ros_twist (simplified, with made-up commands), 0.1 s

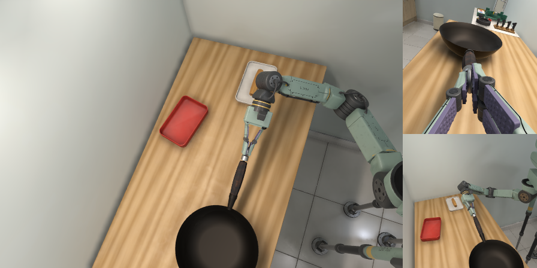R 644 195 143, -36 87 -35, 87 45 22, 5. Base. Camera 458 408 1117, 33 -14 -93, -71 -68 -15

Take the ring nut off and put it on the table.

twist: {linear: {x: 0.002, y: -0.012, z: 0.004}, angular: {x: 0.09, y: -0.18, z: 0.08}}
gripper: {position: 0.000}
cmd_vel: {linear: {x: 0.000, y: 0.000}, angular: {z: 0.00}}
